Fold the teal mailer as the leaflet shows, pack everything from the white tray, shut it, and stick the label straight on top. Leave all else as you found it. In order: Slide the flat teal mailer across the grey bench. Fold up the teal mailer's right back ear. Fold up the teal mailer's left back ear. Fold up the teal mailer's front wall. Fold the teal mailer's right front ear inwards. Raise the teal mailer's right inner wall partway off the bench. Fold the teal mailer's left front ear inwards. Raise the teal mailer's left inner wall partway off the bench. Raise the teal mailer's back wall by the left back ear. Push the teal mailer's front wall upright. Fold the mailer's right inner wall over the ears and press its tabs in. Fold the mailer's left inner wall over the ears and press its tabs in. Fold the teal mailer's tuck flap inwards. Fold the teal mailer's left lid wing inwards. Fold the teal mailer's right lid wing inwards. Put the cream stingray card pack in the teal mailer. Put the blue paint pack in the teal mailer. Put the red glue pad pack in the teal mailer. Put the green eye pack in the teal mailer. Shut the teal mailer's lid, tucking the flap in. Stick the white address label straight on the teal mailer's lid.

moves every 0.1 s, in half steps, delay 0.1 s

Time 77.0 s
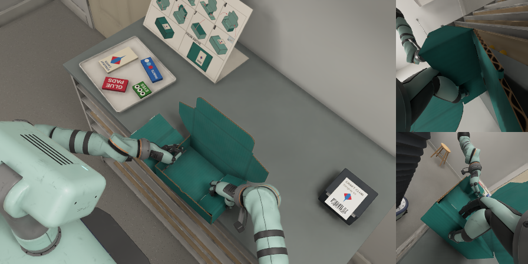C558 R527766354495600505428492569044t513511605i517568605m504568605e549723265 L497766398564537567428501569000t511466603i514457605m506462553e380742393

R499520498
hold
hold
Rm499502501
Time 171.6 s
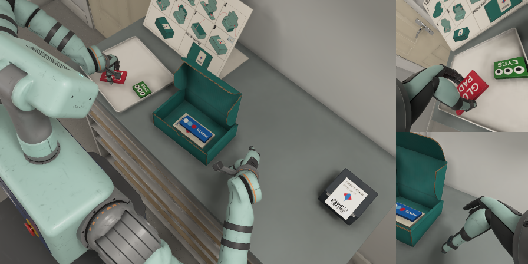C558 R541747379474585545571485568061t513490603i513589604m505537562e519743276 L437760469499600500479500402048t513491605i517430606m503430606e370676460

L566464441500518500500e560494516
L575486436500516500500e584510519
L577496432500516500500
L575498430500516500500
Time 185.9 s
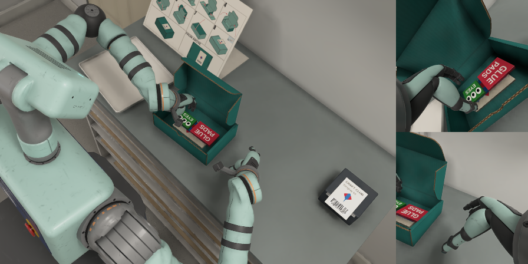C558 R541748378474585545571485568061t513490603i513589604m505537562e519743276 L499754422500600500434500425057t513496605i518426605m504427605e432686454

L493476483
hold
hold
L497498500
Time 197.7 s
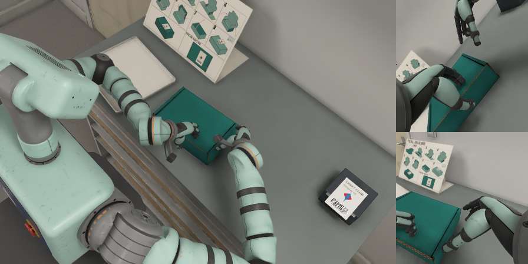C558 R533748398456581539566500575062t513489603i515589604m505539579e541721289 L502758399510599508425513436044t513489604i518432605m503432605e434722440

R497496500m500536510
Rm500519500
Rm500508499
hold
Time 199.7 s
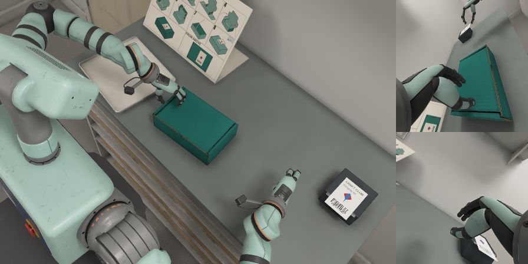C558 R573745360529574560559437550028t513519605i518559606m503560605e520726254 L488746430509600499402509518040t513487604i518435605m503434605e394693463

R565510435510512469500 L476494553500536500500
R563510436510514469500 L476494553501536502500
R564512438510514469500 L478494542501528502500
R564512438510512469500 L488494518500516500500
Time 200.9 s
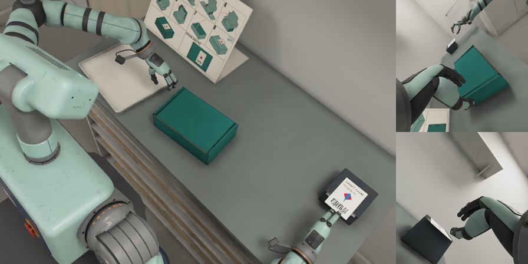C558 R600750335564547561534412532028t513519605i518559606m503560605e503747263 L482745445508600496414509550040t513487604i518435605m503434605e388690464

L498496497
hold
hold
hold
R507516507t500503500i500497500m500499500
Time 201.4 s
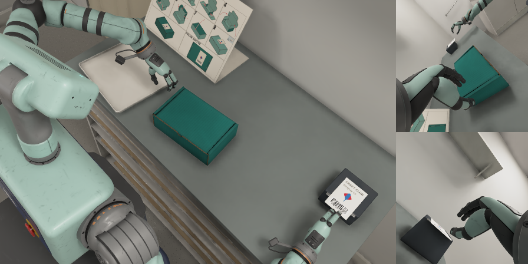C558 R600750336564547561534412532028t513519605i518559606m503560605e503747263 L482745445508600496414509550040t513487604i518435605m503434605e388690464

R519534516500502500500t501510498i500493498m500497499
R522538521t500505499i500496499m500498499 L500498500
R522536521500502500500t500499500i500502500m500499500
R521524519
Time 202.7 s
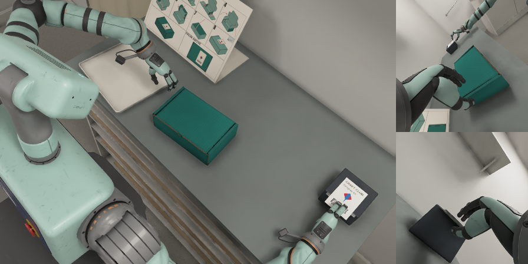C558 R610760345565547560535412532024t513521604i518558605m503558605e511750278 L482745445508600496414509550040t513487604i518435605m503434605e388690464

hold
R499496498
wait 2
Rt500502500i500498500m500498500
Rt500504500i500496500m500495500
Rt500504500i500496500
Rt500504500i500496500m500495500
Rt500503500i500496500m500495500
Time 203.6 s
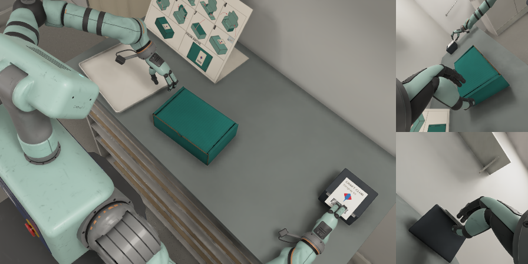C558 R610760345565547560535412532016t513525604i518554605m503553605e511750278 L482745445508600496414509550040t513487604i518435605m503434605e388690464

Rt500503500i500496500m500495500
Rt500504500i500495500m500495500
Ri500495500m500495500
Rt500504500i500495500m500497500
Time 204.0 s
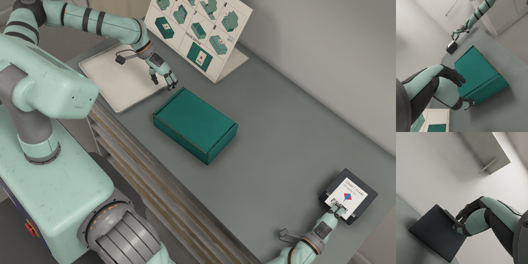C558 R610760345565547560535412532007t513529604i518549605m503548605e511750278 L482745445508600496414509550040t513487604i518435605m503434605e388690464

Rt500504500i500495500m500500499
Rt499504500i500497500m500501499
Rt499504500i500500499
Rt500504500
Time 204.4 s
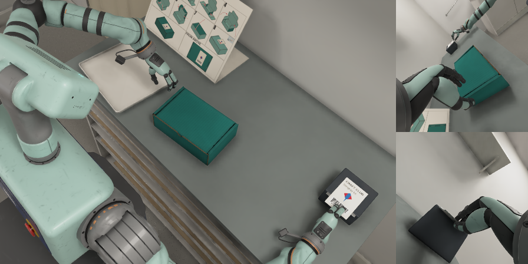C558 R610760345565547560535412532002t513533604i518547606m503548605e511750278 L482745445508600496414509550040t513487604i518435605m503434605e388690464

Rt501514494i499487495m500495498
Rt504528484i498477489m501490495
Rt506536474i497470483m501485492
Rt506535475
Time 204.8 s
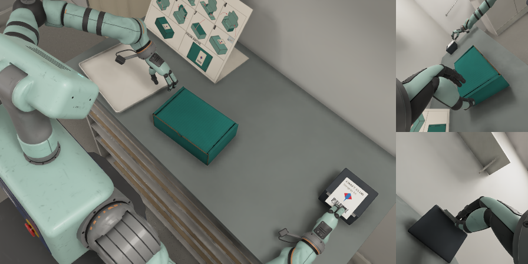C558 R610760345565547560534411531000t513537603i518546605m504547605e511750278 L482745445508600496414509550040t513487604i518435605m503434605e388690464

Rt506533476
Rt506532477
hold
hold
R493480493
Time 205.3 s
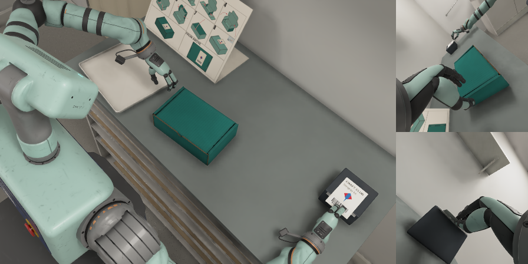C558 R610759345565546560534411531000t513538603i518545605m503547605e511750278 L482745445508600496414509550040t513487604i518435605m503434605e388690464

R489458491
R481446491
R473444500t506530479i497472482
R457444525
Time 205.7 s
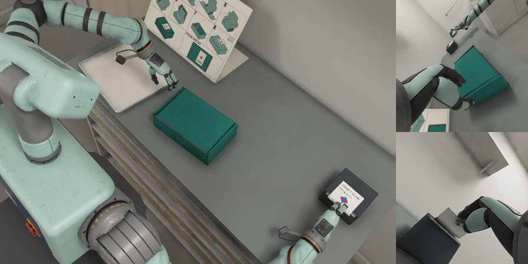C558 R608751344565547560535412532000t513540602i518545606m503546605e510748273 L482745445508600496414509550040t513487604i518435605m503434605e388690464

R441446551500498497500t505529480
R433452564500496497500
R431456568502496499500
R429460567502496499500
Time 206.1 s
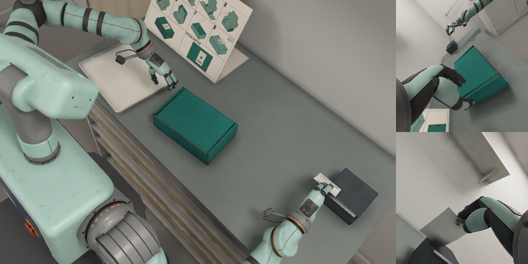C558 R595740355565546560534411532000t513540602i518545606m503546605e507748270 L482745445508600496414509550040t513487604i518435605m503434605e388690464

R428460568502496499500e498508518
R425468567502496499500t505528481i497471481m501486491e497510524
R422476567500494500500e488518535
R421486568500494500500e478526545
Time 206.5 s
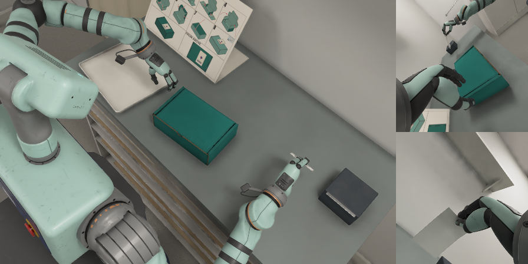C558 R578733371563546562532411532000t513540602i518545605m504546605e505751275 L482745445508600496414509550040t513487604i518435605m503434605e388690464

R421492568e471528549
R419496566502496499500e466528553
R418496565
R418496565502496499500
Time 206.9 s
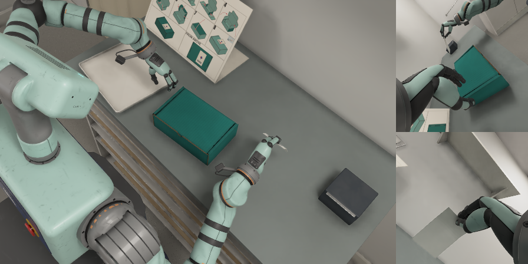C558 R561732386562545564531411533000t513540602i518545605m504546605e499757285 L482745445508600496414509550040t513487604i518435605m503434605e388690464

R419496566e459516556
R419496566500496500500t505527482e476508549
R418498565500494500500e490502541
R420498563e503500539
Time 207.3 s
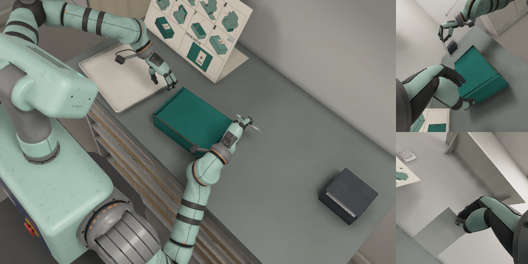C558 R542732401561545566530411533000t513540602i518545605m504546605e489761298 L482745445508600496414509550040t513487604i518435605m503434605e388690464

R420496563500496500500e511496544
R421496565502496499500e518492546
R421496565502496499500e522488553
R420498563500494500500e521486558
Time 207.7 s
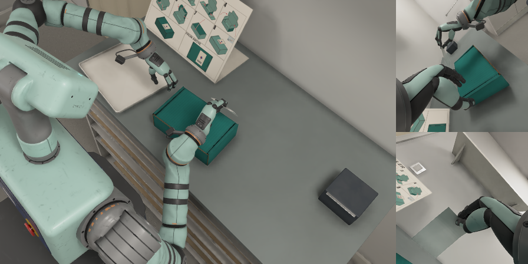C558 R524731417560544567529410533000t513540602i518545605m504546605e490761308 L482745445508600496414509550040t513487604i518435605m503434605e388690464

R424498558e520484559
R454496535e513486540
Rt504526483i497470480
hold
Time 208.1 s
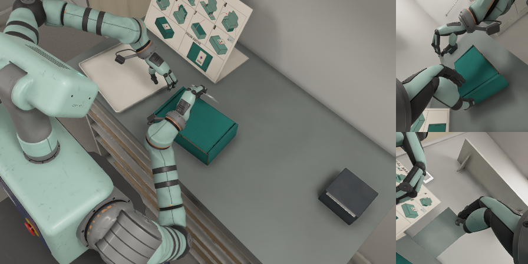C558 R511731427558544568528410534000t513540602i518545605m504546605e494758319 L482745445508600496414509550040t513487604i518435605m503434605e388690464

hold
hold
R499498498
R495506493
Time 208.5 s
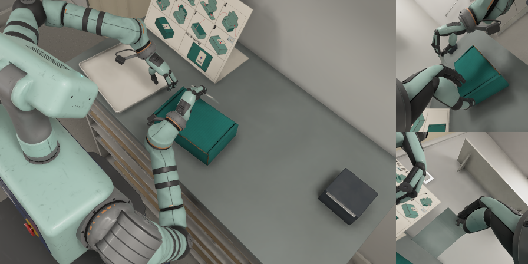C558 R512731427558544569528410534000t513539602i518544605m504546604e494757319 L482745445508600496414509550040t513487604i518435605m503434605e388690464

R489524481
R483534473
R478532469
R475530468
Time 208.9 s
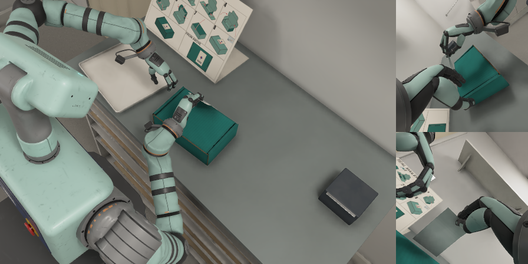C558 R509737423558544569528410534000t513539602i518544605m504546604e492759315 L482745445508600496414509550040t513487604i518435605m503434605e388690464

R477532470498500504500t505526484m500485490
R479536473495500506500
R483538475492500506500
R485540479489500508500e491504480
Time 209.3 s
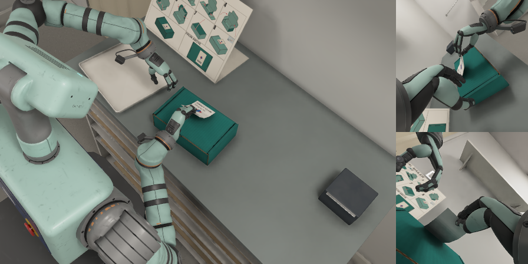C558 R504746417557548567531412536000t513539602i518544605m504546604e487761308 L482745445508600496414509550040t513487604i518435605m503434605e388690464

R487540482488500511500
R491532487491500509500
hold
hold
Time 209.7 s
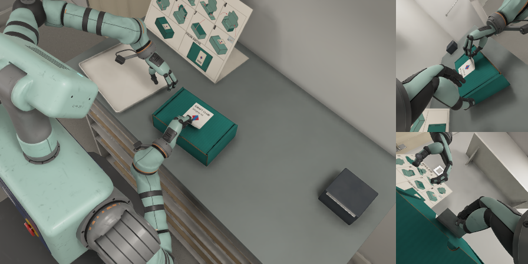C558 R501754414554555564536417543000t513539602i518544605m504546604e485762304 L482745445508600496414509550040t513487604i518435605m503434605e388690464

hold
hold
R500498497
R502498496
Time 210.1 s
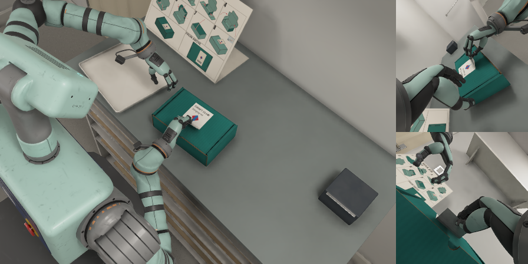C558 R501754414553556564536417543000t513539602i518544605m504546604e485762304 L482745445508600496414509550040t513487604i518435605m503434605e388690464

hold
hold
L540504477502504503500
L578510458503510505500
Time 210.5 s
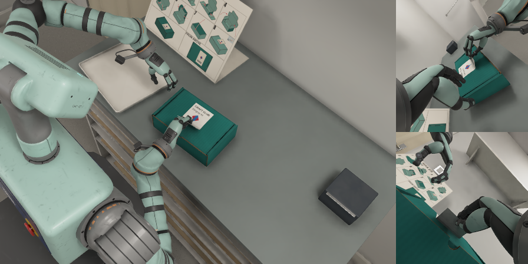C558 R501754414553556564536417543000t513539602i518544605m504546604e485762304 L483745444507600496414508550040t513487604i518435605m503434605e388690464

L593514452503512505500
Rt504526485i497470480 L593514452505512507500
L590514451505512507500
R498496497 L584518456505512504500
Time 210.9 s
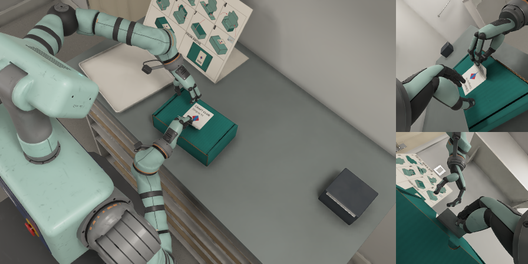C558 R502754414553556564536417543000t513539602i518544605m504545604e485762304 L503749434502600498419502558040t513487604i518435605m503434605e410694461

L557530470504508502500
L529540482
L510532493
L500516497
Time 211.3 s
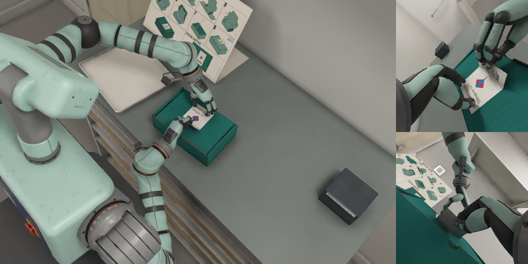C558 R502754414553556564536417543000t513538603i518543605m504545604e485762303 L514756429499600499422500562040t513487604i518435605m503434605e426700455

L497508500
Rt505527484 L497508500
L497508500
hold
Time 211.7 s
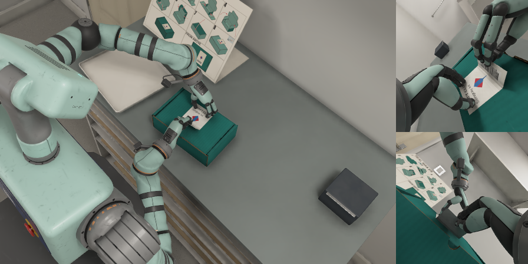C558 R501754414553556564536417543000t513538603i518543605m504545604e485762303 L514758429501600499422501562040t513487604i518435605m503435605e426701455

hold
Rt502515493i498484492m500493496
R499494498t500499500i500499500m500499500 Lt500499501
Ri500501500m500501500
Rt500499500i499501500m500502500
R499494498t500498500i499502499m500502499 Lm500500501
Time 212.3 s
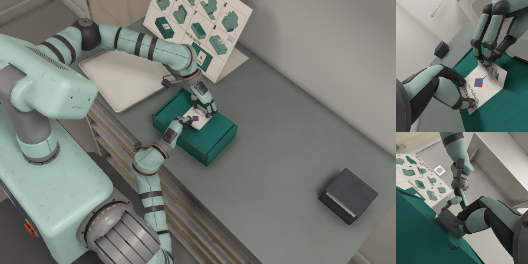C558 R501754414553556564536417543000t513536603i518545606m504546605e485762304 L514758429500600500422500562040t513487605i518435605m503435605e426701455

Rt500498500i500502500m500503500
R500494500t500490500i500510499m500509500
R500494500t500482501i500515500m500514501
Rt500475500i500517500m500516501
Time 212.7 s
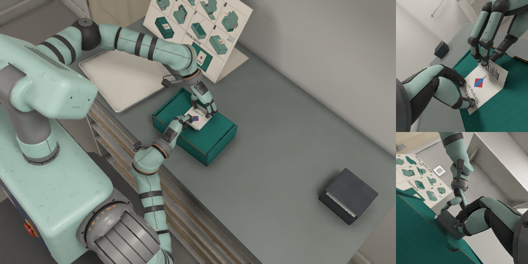C558 R501753414553556564536417543009t512530603i518551605m504553604e485762304 L514757429500600500422500562040t513487605i518435605m503435605e426701455

R500496500t501476500m499510501
Rt501481499 Lm501499501
R500496500t501489499
Rt501494500
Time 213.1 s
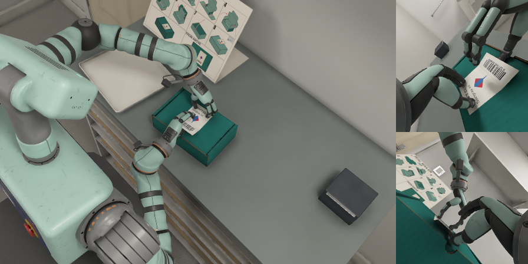C558 R501752414553556564536417543046t513507603i518565605m503565606e485762304 L514757429500600500422500562040t513487605i518435605m504435605e426701455

R498496497t501496500 Lt499499499
Rt501498500
R498496497t500500501
R488490486t500502501
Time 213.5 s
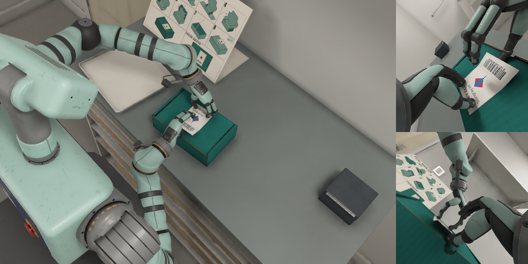C558 R501752414553555564536417543047t513506603i518565605m503565606e485762304 L514758429501600500421501562040t513487604i518435605m504435605e426701455

R479484473t500504501
R475482468t500507500 Lt499499500
R475484471
R486488483 Lm500499501
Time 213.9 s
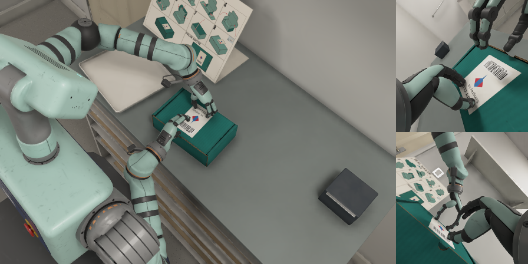C558 R497749408553556564536417543042t513510604i518565605m503565606e482763300 L514758429501600500421501562040t513487604i518435605m504435605e426701455

Rt500502500e503500500 Lm500499502
Lt499499501
Lm500499502
hold
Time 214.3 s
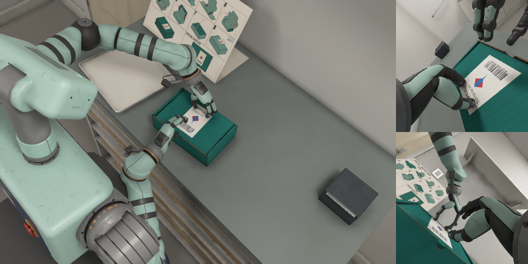C558 R496748407553556564536417543040t513513604i518565605m503565606e481763299 L514757429501600499421501562040t513487605i518435605m504435605e426702455

Lm500498501
hold
R500500500
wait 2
Lt499499499
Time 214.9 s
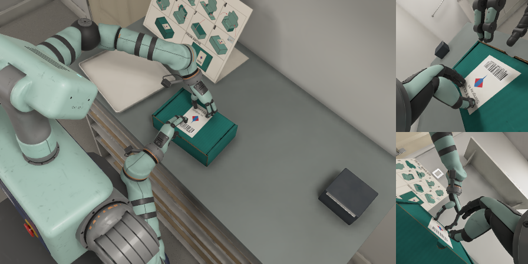C558 R496749407553556564536417543040t513513604i518565605m503565606e481763299 L514757429501600500421501562039t513487605i518435605m503435605e426701455

hold
R499502496496494501500
R498508490489484505500 Lm500498501
R497512485483476507500
R497512482483472507500
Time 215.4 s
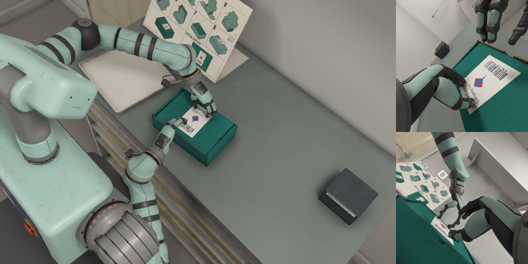C558 R495750406547561564534420550040t513513604i518566605m503565606e484762297 L514758429501600499422501562039t512486604i518435605m503434605e426702455

R495512482483472507500
R496512483481474508500e564480480
R497512485481474508500 Lt500500501
R496514483483472507500
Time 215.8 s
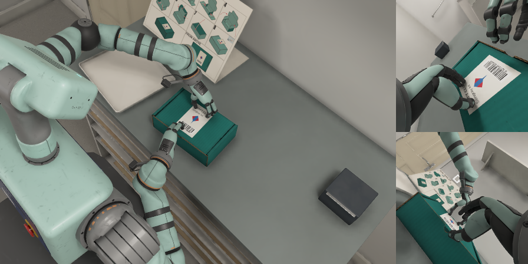C558 R494754402530572563526430567040t513513604i518566605m503565606e496759291 L514758429501600500422501562039t512487604i518435605m503435605e426702455

R496514483483472507500
R497512485483472507500
R495516486483474507500
R495524486483476507500 Lm500497501
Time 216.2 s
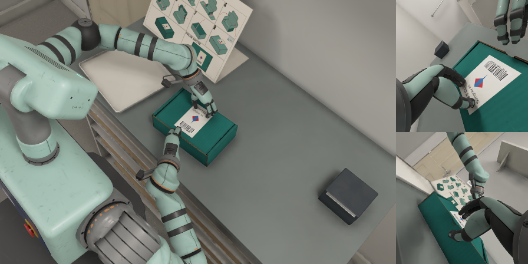C558 R492758398513581558513441579040t513513604i518566605m503565606e511752288 L514757429500600500421500562039t512487605i518435605m503435605e426701455

R498534494489482505500
R506548505
R509540509498498501500 L490510492t500500499
R502518503498500501500 L478510476e487498506
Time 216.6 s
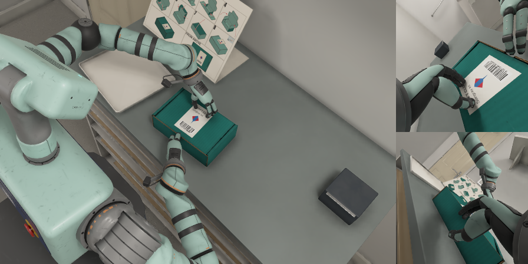C558 R492767398504584553506446584040t513513604i518566605m503565606e518747287 L514757429500600500421500562039t512486605i518435605m503435605e426701455

Rm500501500 L469510463e484492509
L465510461t502500500
Rm500501500 L465508461500498503500
L466508462500498503500t502501501
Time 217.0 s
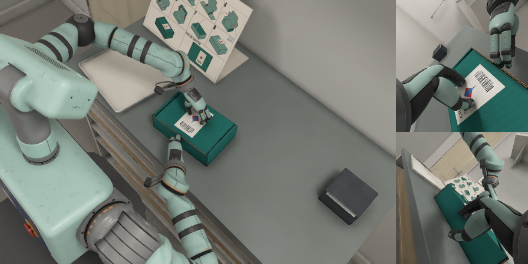C558 R492768398504585553506447584040t513513604i518566605m504565605e517747286 L508758421501600500421501562040t512486604i518435605m503434605e423699457

L467508460
L467508460500500503500t502500501m501498502
Rm499502500 L474506470
L485502486m501499501
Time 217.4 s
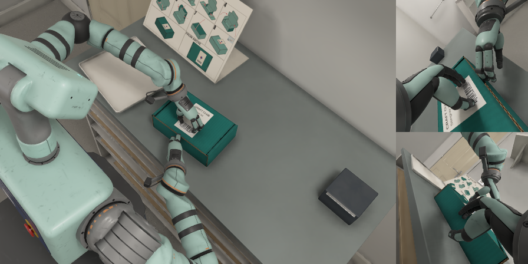C558 R492768398504585553506447584040t513513604i518566605m504565605e517747286 L502758413501600500421501561041t512487605i518435605m503434605e420698458

L494500495t502500500
L496496498t500500499
R495488493 L498480501501498502500t499500500m501500501
R486470480 L500456507500492500500
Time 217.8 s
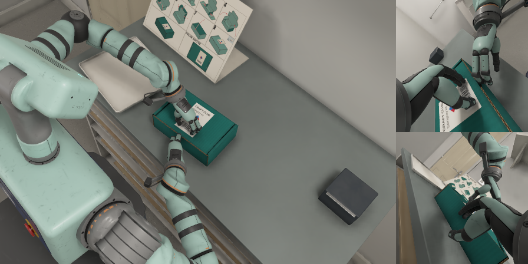C558 R492768398504585553507447585040t513513604i518566605m503566605e517747287 L501757413500600500420500561041t514487605i518435605m504433606e419697458

R502454472m500499500e523480484 L490446524500488500500t499500500m500502499
R539448472e549454480 L469456546500484500500
R568446479e564434477 L454470564500482500500
R578448482e563424475 L445480575500484500500
